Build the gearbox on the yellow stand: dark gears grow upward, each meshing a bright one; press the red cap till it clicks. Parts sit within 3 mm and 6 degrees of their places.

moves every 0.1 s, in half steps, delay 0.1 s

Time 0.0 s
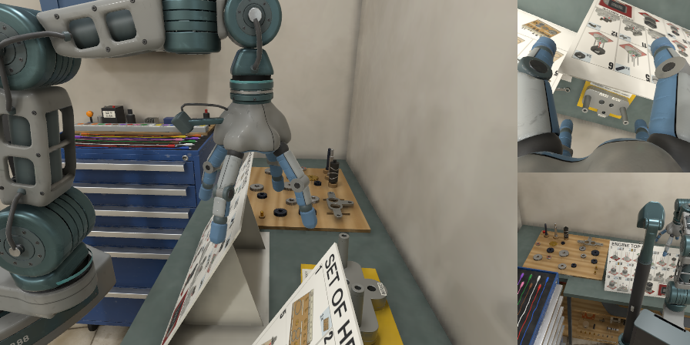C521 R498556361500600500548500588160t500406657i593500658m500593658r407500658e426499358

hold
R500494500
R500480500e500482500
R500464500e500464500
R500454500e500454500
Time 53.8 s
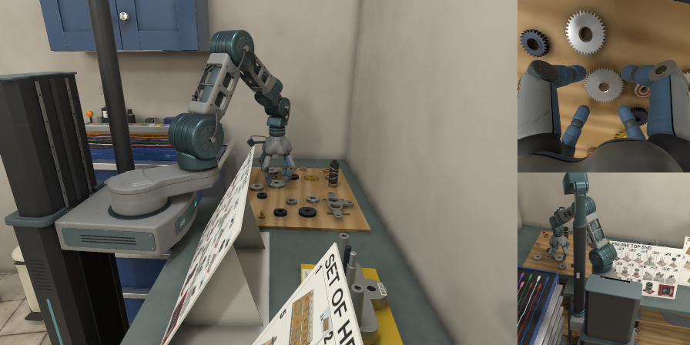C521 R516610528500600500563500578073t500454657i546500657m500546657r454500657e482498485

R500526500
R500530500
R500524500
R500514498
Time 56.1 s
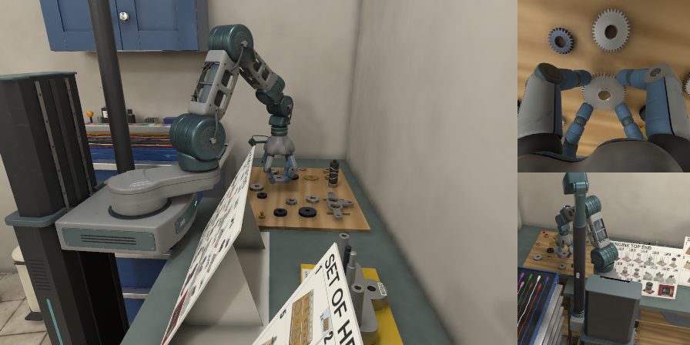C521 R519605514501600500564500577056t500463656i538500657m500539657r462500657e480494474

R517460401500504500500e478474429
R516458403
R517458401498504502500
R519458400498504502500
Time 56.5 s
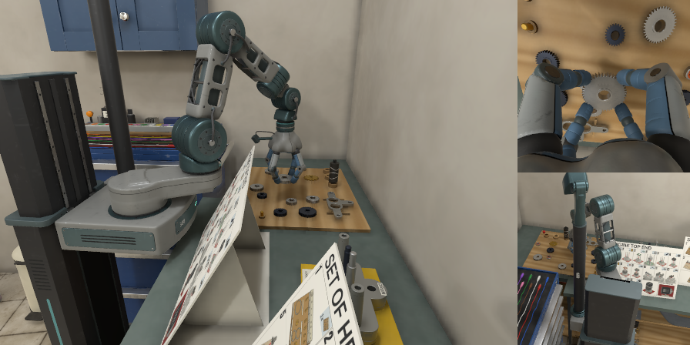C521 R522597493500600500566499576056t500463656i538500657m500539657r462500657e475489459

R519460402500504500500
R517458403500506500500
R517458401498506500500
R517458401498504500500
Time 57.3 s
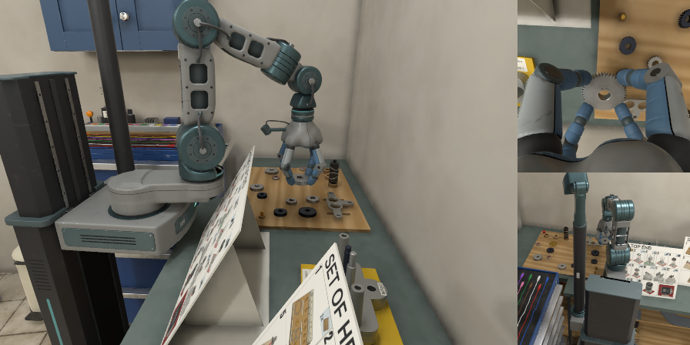C521 R530581450500600501571499571056t500463656i538500657m500539657r462500657e465487435

R518490396498506500500
R520496394500506500500
R519498392500506500500
R520496394
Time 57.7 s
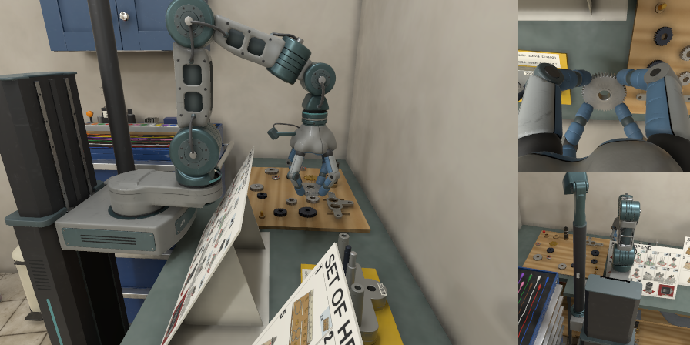C521 R534579428500600501574499568056t500463656i538500657m500539657r462500657e467487427

R518498396498504500500
R518498395498506500500
R519496392500506498500
R519496392500504498500
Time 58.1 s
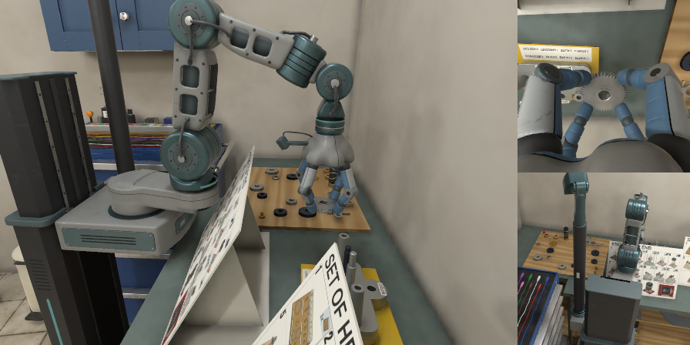C521 R537579405500600500576500565056t500463656i538500657m500539657r462500657e472487419

R518496395500504498500
R519496398498504500500i480501493m501478493r520501493
R517498403498504500500i480501493m501478493r520501493
R516500415i480501493m501478493r520501493
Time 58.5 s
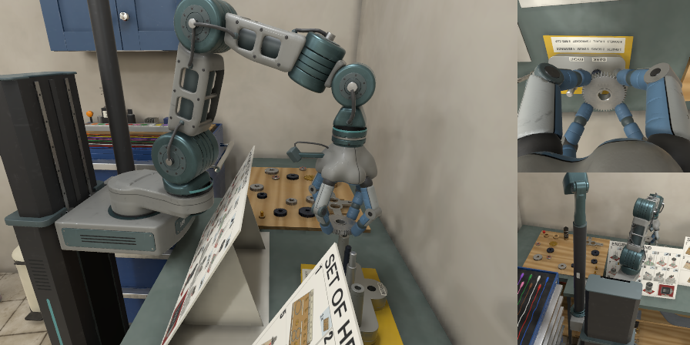C521 R541579383500600500578500563056t500463656i538500657m500539657r463500657e478490408

R511502433i480501493m501478492r520501493
R508506458i480501493m501478492r520501493
R504508477500502498500t500511497i480501493m501478492r520501493
R502506491i480501493m501478492r520501493
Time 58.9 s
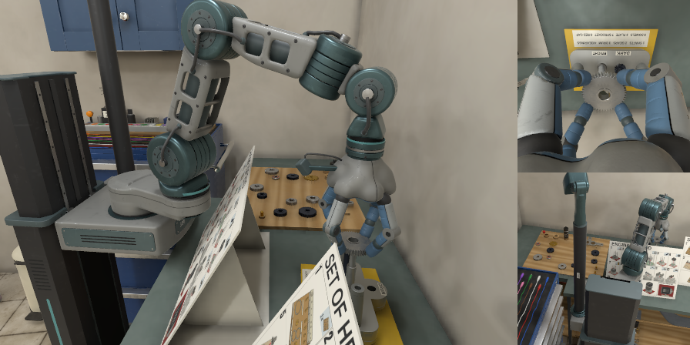C521 R543580372500600500578500562056t500463656i538500657m500539657r463500657e482492402

Ri480501493m501478492r520501493
Ri480501493m501479492r520501493
Ri480501493m501479492r520501493
Ri480501493m501479492r520501493
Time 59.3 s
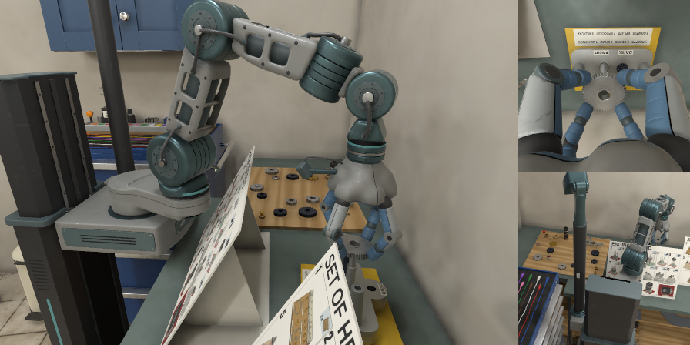C521 R543581372500600500578500562056t500463657i538500657m500538657r463500657e482492402

Ri480501493m501479492r520501493
R500500500i480501493m501479492r520501493
R500504500i480501493m501479492r520501493
R500510500i480501493m501479492r520501493
R500516500i480501493m502479492r520501493
R500524500i480501493m502479492r520501493
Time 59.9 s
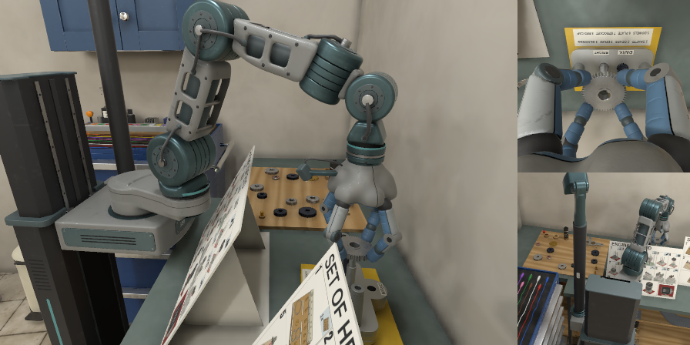C521 R543582372501600500578499562056t500463657i538500657m500538657r463500657e482492402

R500534500i480501493m502479492r520501493
R500548500i480501493m502479492r520501493
R500558500i480501493m502479492r520501493
R498564500i480501493m502479492r520501493
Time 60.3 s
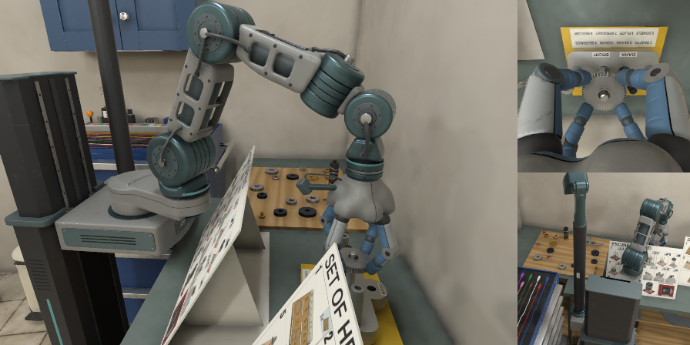C521 R543591372500600500578500562056t500463657i538500657m500538657r463500657e486494400

R498560500i480501493m502479492r520501493
R500552500i480502493m502479492r520501493
R500540500i480502493m502479492r520501493
R500528500i480502493m502479492r520501493
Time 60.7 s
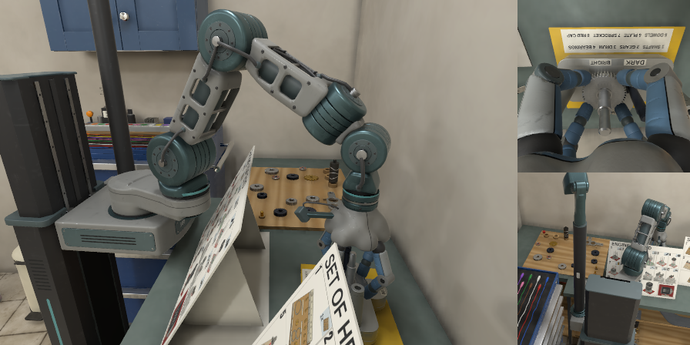C521 R543604372500600500578500562056t500463657i538500657m500538657r462500657e491498398

R500516500i480502493m502479492r520501493
R500508500i480502493m502478492r520501493
Ri480502493m502478492r520501493
Ri480502493m502479492r520501493
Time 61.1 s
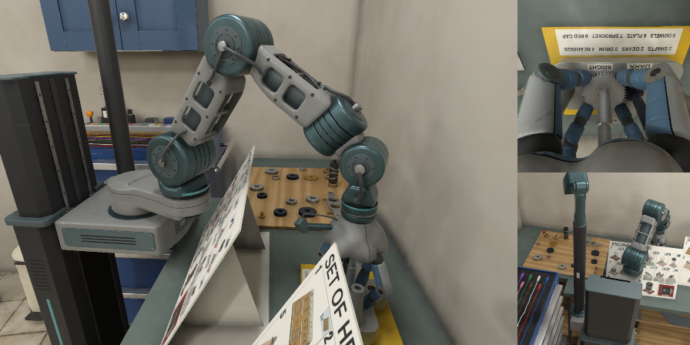C521 R543607372501600500578499562056t500463657i538500657m500538657r463500657e492498397

Ri480502493m502479492r520501493
Ri480502493m502479492r520501493
Rt500506499i490501497m501489497r511501497
Rt500499500i501500500m500500501r501500500
R500492500t500498500i502500500m500502500r498500500
R498482500t500496500i503500500m500503500r496500500
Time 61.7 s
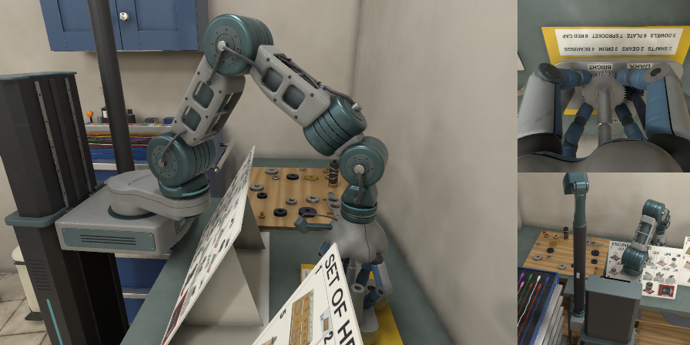C521 R543607372501600500578499562059t500462657i540500657m500540658r461500657e491498397

R499464504
R498442513i502500500m500502500r497500500
R500428531t500498500i502500500m500502500r498500500
R499426555
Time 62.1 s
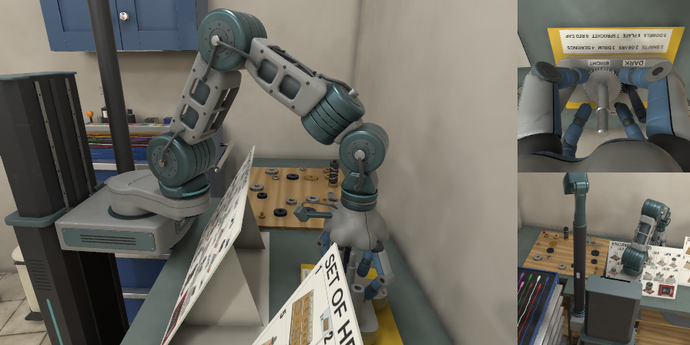C521 R543598374501600500578499562065t500458657i542500657m500542658r458500657e486494401

R497440578r499500500
R495464597
R495484609
R494498615
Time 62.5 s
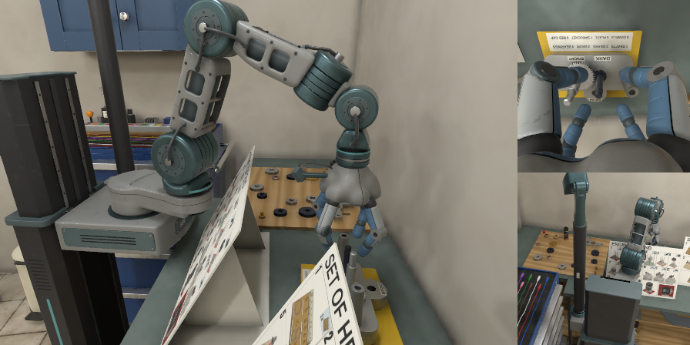C521 R542587391501600500578499562067t500457657i543500657m500543658r457500657e480490413

R492508614
R491514612
R490518612
R485522611
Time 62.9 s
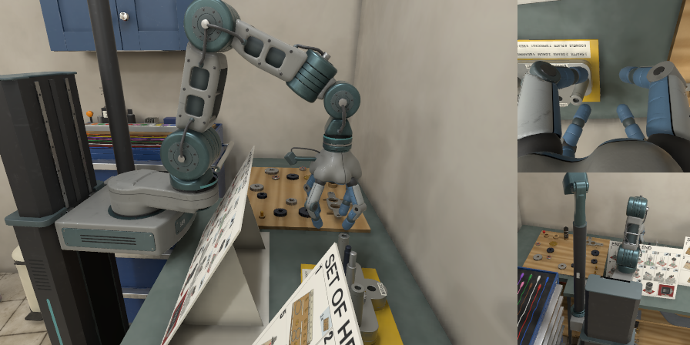C521 R541589416501600500578500562067t500457657i543500657m500543658r457500657e478488424

R483522611
R481522610
R477522609
R472522607
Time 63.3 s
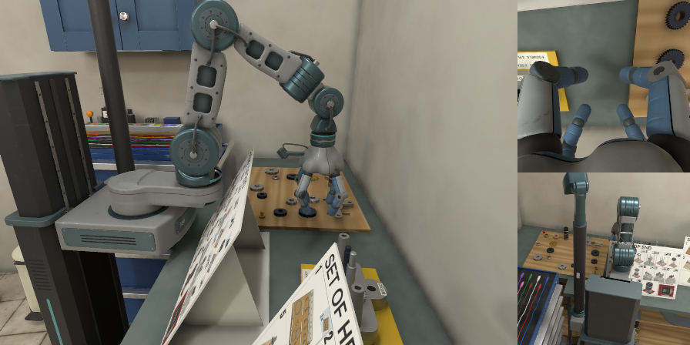C521 R537594440501600500578500562067t500457657i543500657m500543658r457500657e478488434

R466522607
R462522605
R459522604
R453522601
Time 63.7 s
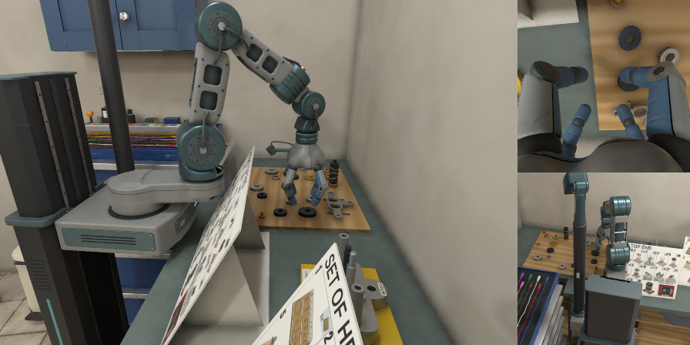C521 R530599463500600500578500562067t500457657i543500657m500543658r457500657e477488445

R446522598
R441522595
R436522590
R432520587
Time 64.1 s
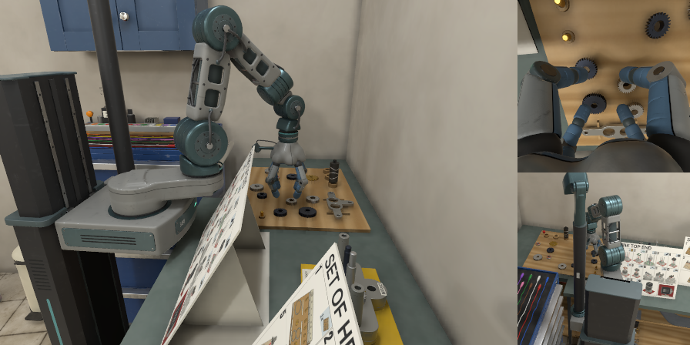C521 R519603484501600500578500562067t500457657i543500657m500543658r457500657e474488457

R432520579
R439520565
R454520546
R471518526
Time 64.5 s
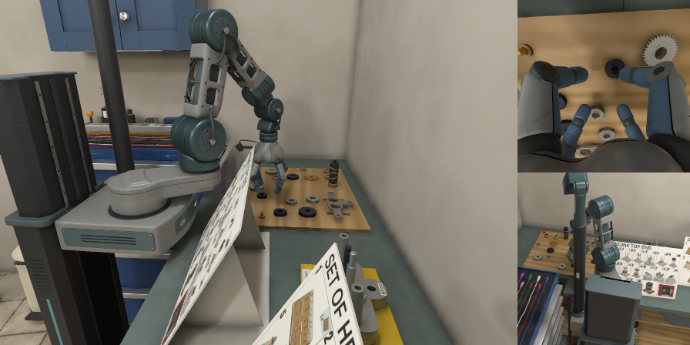C521 R505608499501600500578500562067t500457657i543500657m500543658r457500657e471489466

R484514511
hold
hold
hold
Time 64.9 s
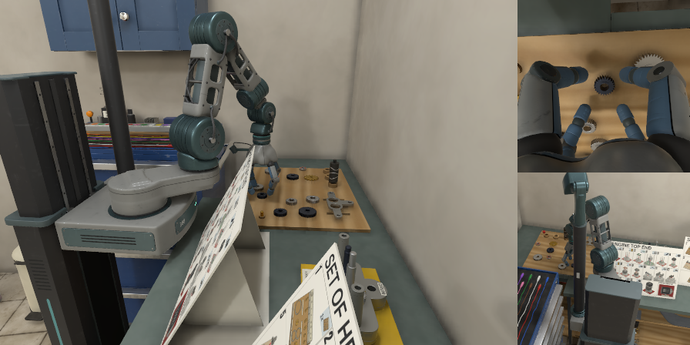C521 R502610502500600500578500562067t500457657i543500657m500543658r457500657e471489468

hold
R500504500t500505500i495500500m500494500r506500500
R500510500t500511500i489500500m500488500r512500500
R500512502i489500500
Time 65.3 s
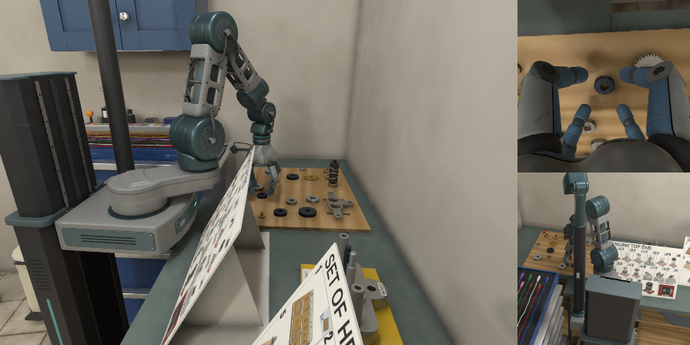C521 R502611502500600500578500562062t500460657i541500657m500541658r459500657e472489469

R502512502t500501500i496500499m500496499r504500499
R500510500t500506498i489500496m500489496r511500496
R500512500t500501500i498500499m500497499r503500499
R500516500t500507498i490500497m500489497r510500497
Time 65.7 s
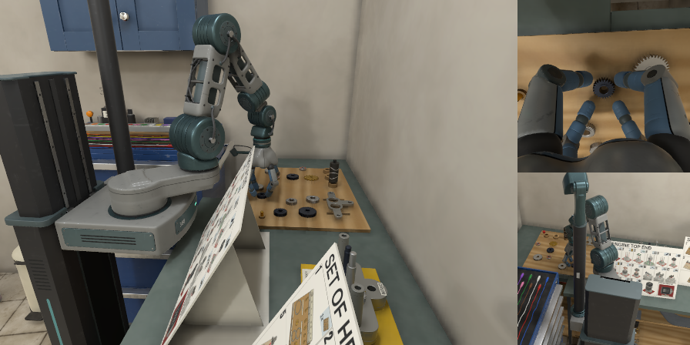C521 R502613502500600500578500562043t500468656i530500655m500530656r471500656e473490471

R500518500t500509497i486500496m500486495r514500495
R500512498t500500501i502500502m500503502r497500502
Rt500500501i501500501m500500501r500500501
R500502498t500495503i510500504m500511504r489500504
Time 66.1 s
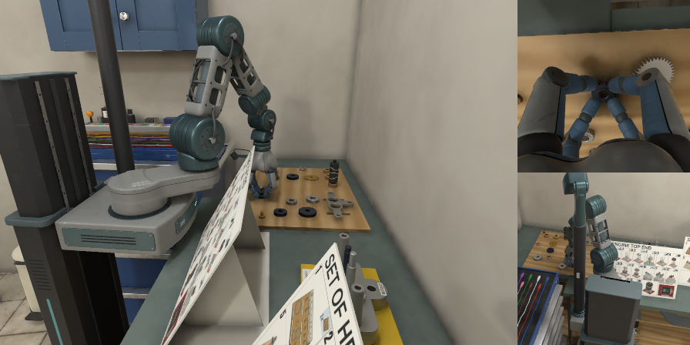C521 R502616502501600500578499562032t500473655i525500655m500524655r476500655e475491472

Ri506500502r493500502
Rm500506502r495500502
Rt500498501i501500501m500502501
R500502500t500504500i496500500m500495500r504500500
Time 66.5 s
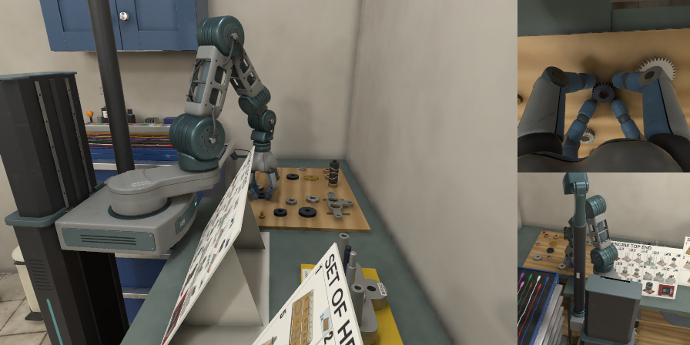C521 R502616502500600500578499562042t500470657i531500657m500531658r469500657e475491472

Rr505500500
R500504500t500505500i495500500m500494500r505500500
Rt500504500i495500500m500495500r505500500
Rt500504500m500495500r505500500
Rt500505500i495500500m500495500r505500500
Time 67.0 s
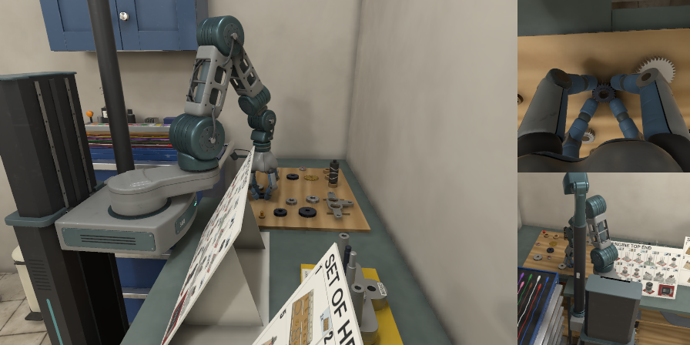C521 R502616502501600500578499562031t500475657i526500657m500525658r475500657e475491472

Rt500499500i495500500m500495500r505500500
Rt500502499i497500498m500496498r503500498
Rt500507496i489500494m500488494r511500494
Rt500513494i482500490m500481490r518500490
R500496498t500514493i479500489m500479489r520500489
